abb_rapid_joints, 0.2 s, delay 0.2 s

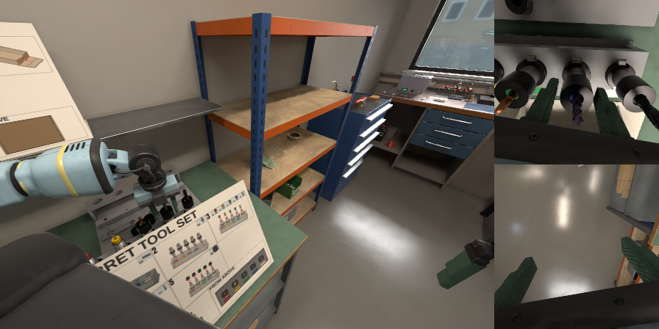R joints 90 62 -56 131 -77 111 -101, 319 -279 303, 0 1 -100, 17 99 1, 110. L joints 94 78 -91 116 -95 83 90, 374 402 147, 0 0 -100, 78 -63 1, 47. Torso joints 504. Base. Camera 114 30 605, 76 28 -58, 34 -94 0
T_ROB_R: MoveAbsJ [90.4,62.4,-55.7,130.7,-76.6,111.4,-100.8], vmax, fine, tool0;
T_ROB_R: g_MoveTo 110.0;
T_ROB_L: MoveAbsJ [94.2,77.5,-91.5,116.0,-94.9,83.1,90.0], vmax, fine, tool0;
T_ROB_L: g_MoveTo 46.6;
Set_torso [503.6];
Set_base [0.0,0.0,0.0];

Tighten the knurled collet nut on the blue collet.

T_ROB_L: MoveAbsJ [94.0,77.5,-91.1,115.9,-94.8,83.3,143.5], vmax, fine, tool0;
Set_base [0.0,0.1,0.0];
